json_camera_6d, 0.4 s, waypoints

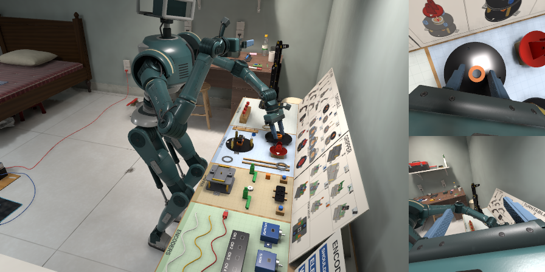R 134 -378 1198, 55 -34 76, 83 20 -52, 110. L 381 -6 1526, 29 94 16, -73 32 -61, 50. Base. Camera 1547, 2 -87 -49
{"right": {"position": [0.134, -0.378, 1.198], "rotation": [-0.024, -0.921, -0.389, 0.833, 0.197, -0.517], "gripper": 0.110}, "left": {"position": [0.381, -0.006, 1.526], "rotation": [0.626, -0.058, -0.778, -0.725, 0.323, -0.608], "gripper": 0.050}, "base": [0.000, 0.000, 0.000]}

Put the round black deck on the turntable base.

{"right": {"position": [0.134, -0.378, 1.198], "rotation": [-0.024, -0.921, -0.390, 0.833, 0.197, -0.517], "gripper": 0.110}, "left": {"position": [0.382, -0.006, 1.526], "rotation": [0.621, -0.055, -0.782, -0.731, 0.320, -0.603], "gripper": 0.024}, "base": [0.000, 0.000, 0.000]}
